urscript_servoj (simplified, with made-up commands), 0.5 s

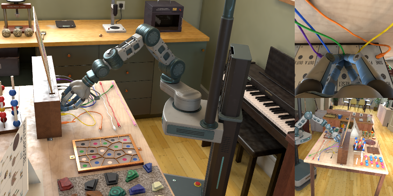R joints 48 -93 34 92 13 12 -34, 644 247 82, 61 30 -73, 15 86 48, 1, tips 0 -11 159, 12 0 159, 0 8 158, -8 0 159. Torso joints 554. Base. Camera 37 1670 925, 12 -88 -45, -98 -17 7
servoj([0.8335, -1.6213, 0.5999, 1.6040, 0.2282, 0.2117, -0.5908])
rq_move(254)
set_thumb([0.000, -0.011, 0.159])
set_index([0.012, 0.000, 0.159])
set_middle([0.000, 0.008, 0.158])
set_ring([-0.008, 0.000, 0.159])
set_torso([0.554])
set_base([0.000, 0.000, 0.0000])

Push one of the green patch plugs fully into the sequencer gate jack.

servoj([0.8393, -1.6284, 0.5990, 1.6120, 0.2313, 0.1840, -0.5919])
rq_move(255)
set_thumb([0.000, 0.011, 0.143])
set_index([-0.020, 0.000, 0.134])
set_middle([0.000, -0.019, 0.135])
set_ring([0.020, 0.000, 0.135])
